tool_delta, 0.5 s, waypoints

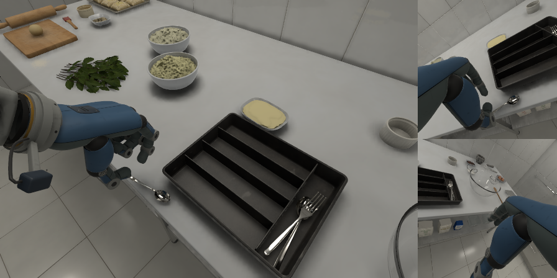R -139 283 -119, 0 100 0, 100 0 5, 154, tips 26 -17 196, 37 167 199, 7 168 200, -22 168 194. L -191 433 291, 1 100 -1, -55 0 -83, 10, tips 29 -50 176, 31 -101 179, 11 -70 120, -18 -65 106. Camera 521, -3 76 65, 100 3 0

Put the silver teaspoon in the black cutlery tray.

R500499501 L493500514500499500501t500500500i500500500m500500500r500500499
